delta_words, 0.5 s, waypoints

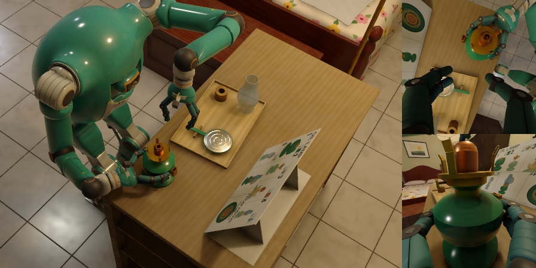R -54 1405 876, 87 6 49, 49 -1 -87, 108, tips 0 -65 146, 12 61 147, -12 60 148. L 14 1256 953, -5 97 -24, -95 3 31, 59, tips 0 39 146, 12 -38 146, -12 -38 147. Base. Camera 2282, 6 81 58, 100 -7 0

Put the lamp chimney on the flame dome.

R up 1 tipaway 0 close 15t500523502i500482501m500482501 L right 97 away 104 ccw 35 tipright 2 open 8t500504500i500496500m500496500 B500500500
